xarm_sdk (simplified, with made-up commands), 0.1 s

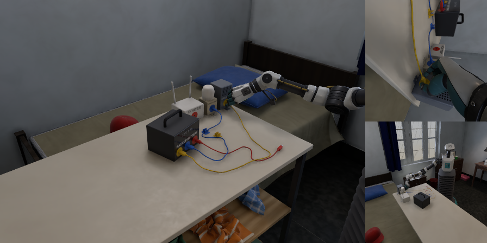R 604 -631 37, 54 -51 -67, 69 73 0, 10, tips 16 30 124, 16 66 126, 7 45 66, -10 42 58, -22 41 53. Base. Camera 673 795 767, 10 -86 -51, -99 -11 -1
arm.set_servo_cartesian([603.7, -631.3, 37.5, -179.7, 47.8, 136.8])
arm.set_gripper_position(93)
arm.move_thumb(16.1, 29.9, 123.9)
arm.move_index(15.7, 66.0, 125.6)
arm.move_middle(6.5, 44.7, 65.6)
arm.move_ring(-9.7, 42.4, 58.0)
arm.move_little(-21.7, 41.0, 52.8)
base.move(0.0, 0.0, 0.0)

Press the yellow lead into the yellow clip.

arm.set_servo_cartesian([603.9, -631.4, 37.8, -179.6, 47.8, 136.8])
arm.set_gripper_position(108)
arm.move_thumb(15.1, 27.7, 123.8)
arm.move_index(14.7, 65.7, 125.4)
arm.move_middle(6.5, 43.7, 72.5)
arm.move_ring(-9.7, 40.4, 64.0)
arm.move_little(-20.7, 38.9, 57.8)
base.move(0.1, -0.1, 0.0)
